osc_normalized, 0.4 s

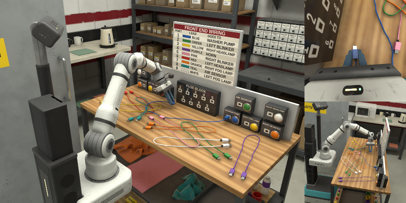R 663 95 45, 13 -52 -84, -97 -23 0, 17. Base. Camera -522 -926 748, 64 65 -41, 71 -70 0

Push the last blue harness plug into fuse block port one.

[-0.012, 0.037, 0.211, 0.002, -0.001, 0.422, 1.00, 0.000, 0.000, 0.000]
